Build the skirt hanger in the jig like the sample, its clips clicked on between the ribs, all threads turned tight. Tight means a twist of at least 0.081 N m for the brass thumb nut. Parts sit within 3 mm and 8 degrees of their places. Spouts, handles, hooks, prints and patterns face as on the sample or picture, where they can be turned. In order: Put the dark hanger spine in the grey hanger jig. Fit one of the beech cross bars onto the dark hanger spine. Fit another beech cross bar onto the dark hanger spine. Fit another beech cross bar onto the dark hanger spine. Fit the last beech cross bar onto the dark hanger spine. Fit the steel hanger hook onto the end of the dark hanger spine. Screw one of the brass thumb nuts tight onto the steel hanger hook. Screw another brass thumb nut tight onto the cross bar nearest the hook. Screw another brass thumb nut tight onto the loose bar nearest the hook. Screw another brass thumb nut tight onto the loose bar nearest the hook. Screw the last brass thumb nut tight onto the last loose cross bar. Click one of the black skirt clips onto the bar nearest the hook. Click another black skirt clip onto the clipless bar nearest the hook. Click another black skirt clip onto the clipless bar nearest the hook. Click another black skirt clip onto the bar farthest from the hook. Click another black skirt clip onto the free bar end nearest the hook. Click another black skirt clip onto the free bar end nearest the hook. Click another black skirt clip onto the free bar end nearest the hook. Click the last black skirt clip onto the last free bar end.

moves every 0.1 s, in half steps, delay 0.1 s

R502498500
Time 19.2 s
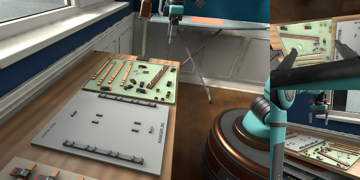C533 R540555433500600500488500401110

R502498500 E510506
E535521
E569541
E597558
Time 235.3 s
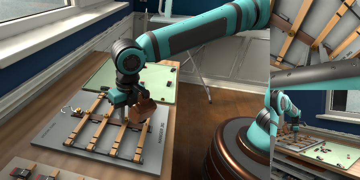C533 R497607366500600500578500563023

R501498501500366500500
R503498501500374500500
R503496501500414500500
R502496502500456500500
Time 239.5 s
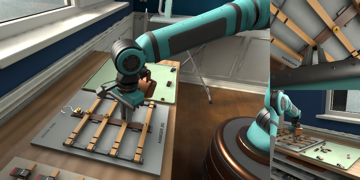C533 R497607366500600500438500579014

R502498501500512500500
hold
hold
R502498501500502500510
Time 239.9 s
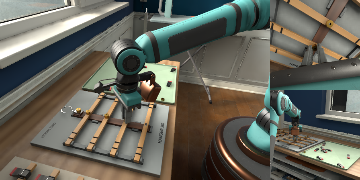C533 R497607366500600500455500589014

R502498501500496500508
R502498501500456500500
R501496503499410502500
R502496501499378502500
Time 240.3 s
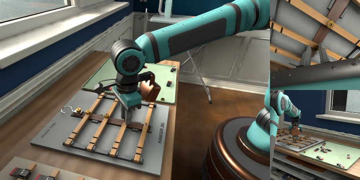C533 R497607366500600500448500586022

R502496501500368500500
R501496502500366500500
R501496502500366500500
R502496501500368500500
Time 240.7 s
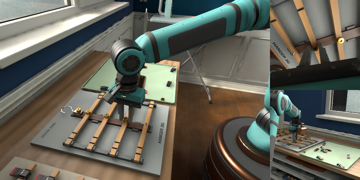C533 R497607366500600500403500524022

R502496502500368502500
R502498500500366502500
R504498501499366502500
R502496501500366500500
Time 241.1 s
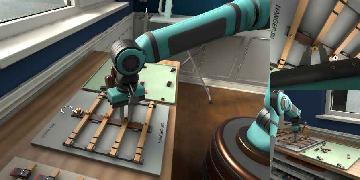C533 R497607366500600500417500445022

R501496501500366500500
R501496502500366500500
R503498501500366500500
R502496502500366500500
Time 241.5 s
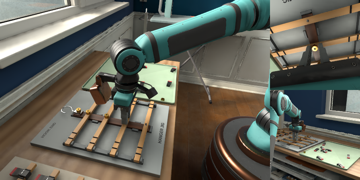C533 R497607366500600500485500401022

R502496502498366500500
R501496502498368501500
R504498502499368502500
R503498503500366500500
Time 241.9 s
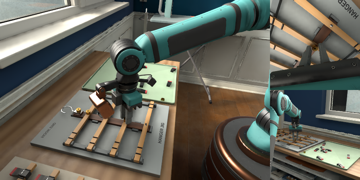C533 R497607366500600500571500429022

R501496502500366500500
R501496502500366500500
R502496501500366500500
R502496502500366500500
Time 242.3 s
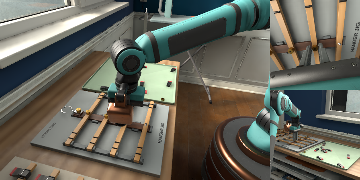C533 R497607366500600500600500494022

R502498500500366500500
R502498501500368500500
R502498501500368500500
R501496501500366500500
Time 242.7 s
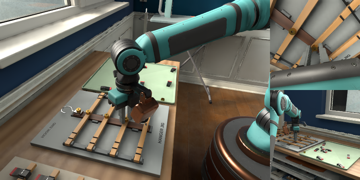C533 R497607366500600500571500570022

R501496502500374500500
R501496502500412500500
hold
R502498502500488500500
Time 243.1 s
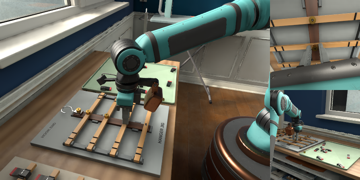C533 R497607366500600500504500600022

hold
hold
R502496500500500500488
hold
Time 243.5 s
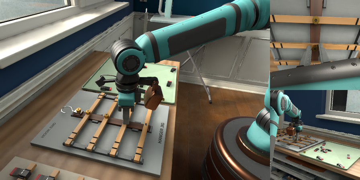C533 R497607366500600500499500600022

hold
R502496502
R502496502500508500500
R502496502500546500496
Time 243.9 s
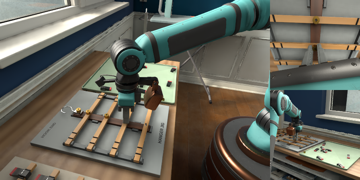C533 R497607366500600500499500600014

R502496502500590500505
R502496502500620500500
R502496501500632500500
R503496501500634500500
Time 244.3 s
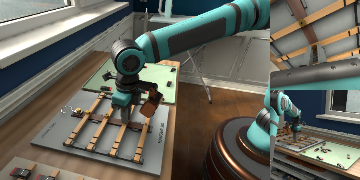C533 R497607366500600500551500586014

R501496502500634500500
R502496501500632500500
R502496501500632500500
R501496503500634500500
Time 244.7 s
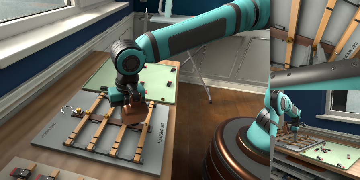C533 R497607366500600500600500510014

R502496502500634500500
R502496502500634500500
R503496501500634500500
R503496501500634500500
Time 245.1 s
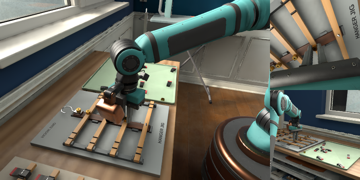C533 R497607366500600500581500441014

R501496501500634500500
R502496501500632500500
R502496501500632500500
R502498500500634500500
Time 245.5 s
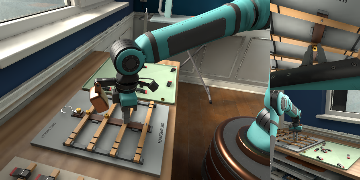C533 R497607366500600500511500401014

R502496502500634500500
R502496502500634500500
R503496501500634500500
R503496500500634500500
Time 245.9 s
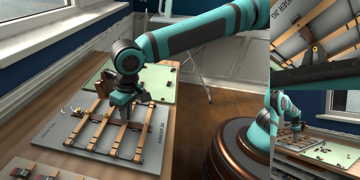C533 R497607366500600500433500425014

R501496501500634500500
R502496501500632500500
R501496503500632500500
R502496502500634500500
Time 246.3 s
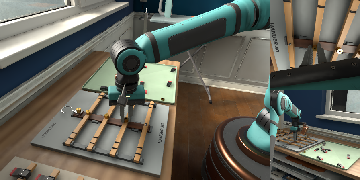C533 R497607366500600500400500499014

R502496502500634500500
R503496501500634500500
R503496501500626500500
R501496502500588500500
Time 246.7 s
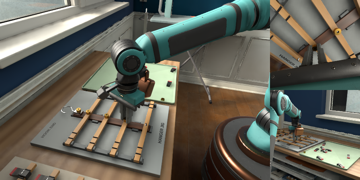C533 R497607366500600500432500573014

R502496501
hold
hold
hold
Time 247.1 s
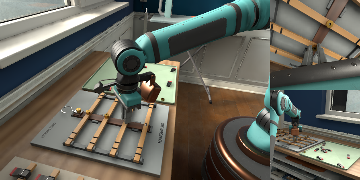C533 R497607366500600500455500589014

R502496501500502500510
R502496501500496500509
R502496501500456500500
R502496501500412500500
R502496501500380500500
R502496501500370500500
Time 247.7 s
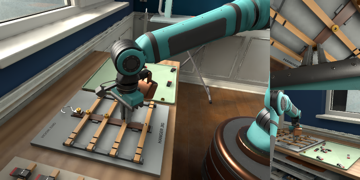C533 R497607366500600500429500570015

R501496502500366500500
R502498504500366500500
R502498501500366500500
R502498502500366502500
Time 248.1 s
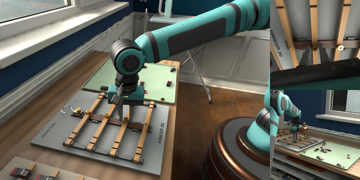C533 R497607366500600500401500484023

R502496500500366502500
R504496501499366502500
R503496502500366500500
R501498501500366500500
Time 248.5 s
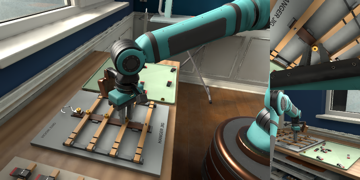C533 R497607366500600500445500416023

R501498502500366500500
R503496501500366500500
R502496502498368500500
R502496502498368500500
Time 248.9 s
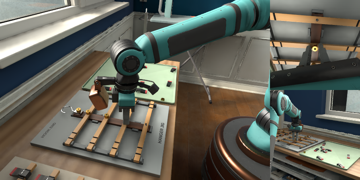C533 R497607366500600500515500401023

R501498502499366502500
R502498501499366502500
R502496501500366500500
R501496502500366500500
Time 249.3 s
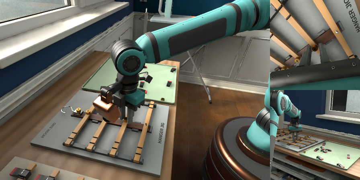C533 R497607366500600500583500445023

R501496502500366500500
R502496501500366500500
R502496502500368500500
R502498502500368500500
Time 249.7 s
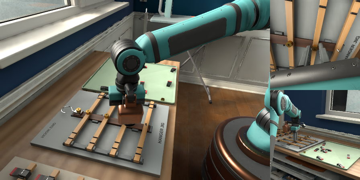C533 R497607366500600500594500534023

R502498501500366500500
R502496501500366500500
R501496501500366500500
R501496502500374500500
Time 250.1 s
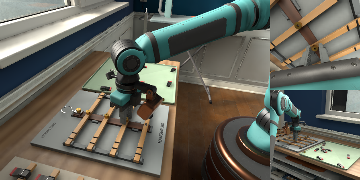C533 R497607366500600500547500588023

R503498501500412500500
hold
R502496502500488500500
R502496502
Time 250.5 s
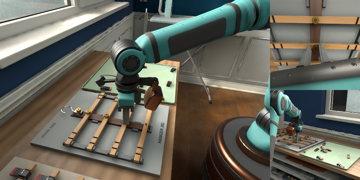C533 R497607366500600500500500600023

hold
R502498502500500500488
hold
hold
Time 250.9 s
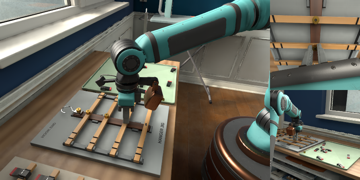C533 R497607366500600500500500600014

hold
R502496500500508500496
R502496500500546500505
R502498500500590500500
R502498502500622500500
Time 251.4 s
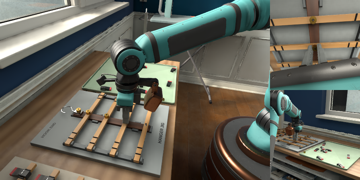C533 R497607366500600500515500599014

R502496501500632500500
R501496502500634500500
R501498502500632500500
R502498501500632500500
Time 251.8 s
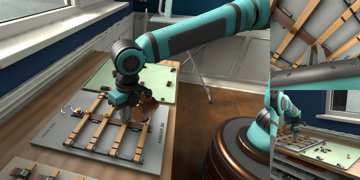C533 R497607366500600500582500557014

R504496502500634500500
R503496503500634500500
R502498502500634500500
R502498502500634500500
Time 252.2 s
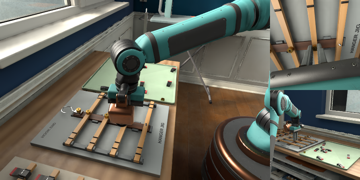C533 R497607366500600500595500468014

R503496501500634500500
R503496501498634501500
R501498501500632500500
R502498501500632500500
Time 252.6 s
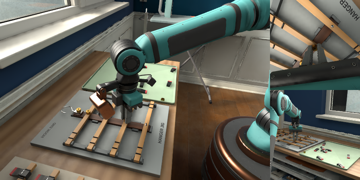C533 R497607366500600500549500413014

R502496501500634500500
R502496500500634500500
R502498502500634500500
R502498502500634500500
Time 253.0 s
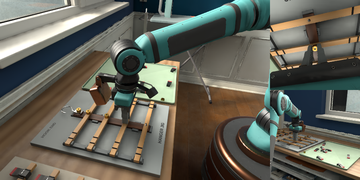C533 R497607366500600500468500405014

R503496501500634500500
R503496500500632500500
R501498501500632500500
R502496501500634500500
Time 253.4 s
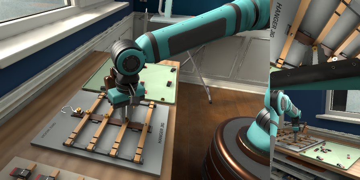C533 R497607366500600500409500459014

R502496501500634500500
R502496502500634500500
R502498502500634500500
R501496502500634500500
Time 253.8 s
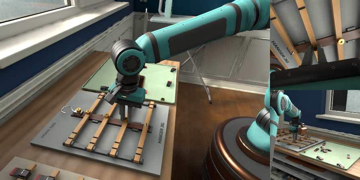C533 R497607366500600500409500540014

R501496502500626500500
R501496501500586500500
R502496501500542500500
hold
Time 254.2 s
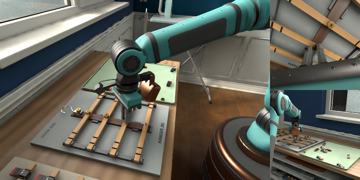C533 R497607366500600500454500589014

hold
hold
R502496501500502500510
R502496501500496500509
R502498501500458500500
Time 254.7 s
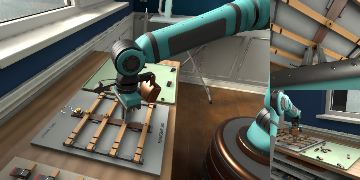C533 R497607366500600500456500590023

R504498502500412500500
R503498502500380500500
R502496501500368500500
R501496502500366500500
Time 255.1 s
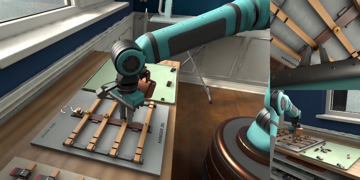C533 R497607366500600500423500563023

R501496502500366500500
R502498501500366500500
R502498502500366502500
R502498500500366502500
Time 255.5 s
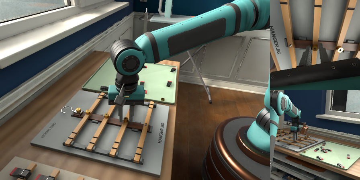C533 R497607366500600500401500485023

R502496501499366502500
R502496501500366500500
R503496503500366500500
R502496503500366500500
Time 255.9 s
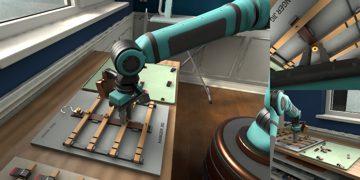C533 R497607366500600500445500417023

R503496501500368500500
R502496502498368500500
R502498500498366500500
R501498502500366500500
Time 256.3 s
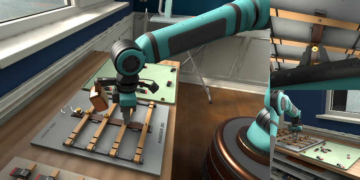C533 R497607366500600500524500403023

R502498501500366500500
R502496501500366500500
R501496502498366501500
R501496502498366501500
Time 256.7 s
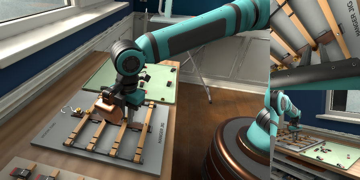C533 R497607366500600500588500453023

R502496501500368500500
R502496502500368500500
R502498502500366500500
R501498503500366500500
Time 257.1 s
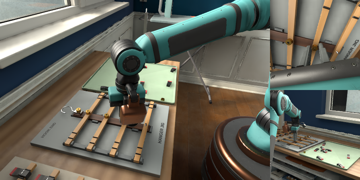C533 R497607366500600500594500533023

R502498501500366500500
R501496501500366500500
R503496501500374500500
R503496501500412500500
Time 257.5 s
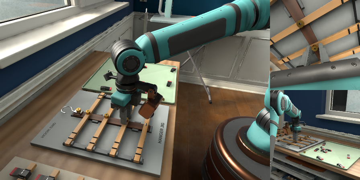C533 R497607366500600500538500592023

hold
hold
hold
hold
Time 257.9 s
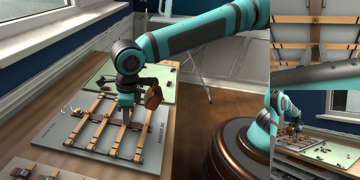C533 R497607366500600500501500600023

R502498502500500500488
hold
hold
hold
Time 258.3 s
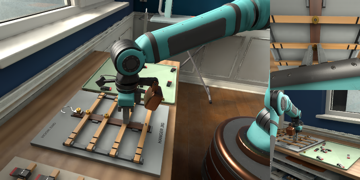C533 R497607366500600500501500600014

R502496502500526500496
R502498502500570500505
R502498502500608500500
R502498502500626500500
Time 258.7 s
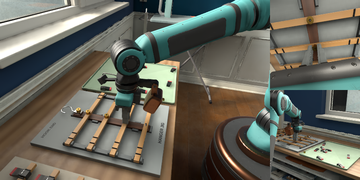C533 R497607366500600500535500594014

R501498502500632500500
R501498502500634500500
R501498501500634500500
R502498501500634500500
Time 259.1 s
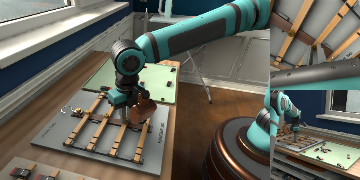C533 R497607366500600500588500547014

R501498503500632500500
R502498502500632500500
R502498502500634500500
R502498501500634500500
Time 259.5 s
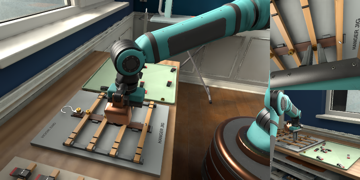C533 R497607366500600500594500467014

R504498503500634500500
R504498502500634500500
R503498503500634500500
R502498501500634500500
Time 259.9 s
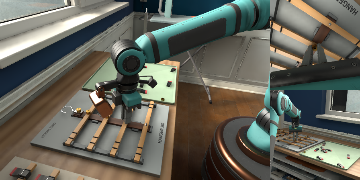C533 R497607366500600500539500408014

R502498501500632500500
R502498500500632500500
R502498500500634500500
R503498501500634500500
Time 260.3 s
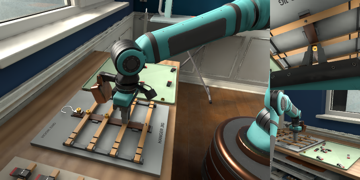C533 R497607366500600500458500409014

R503498501500634500500
R501498501500634500500
R502496501500472500500
hold
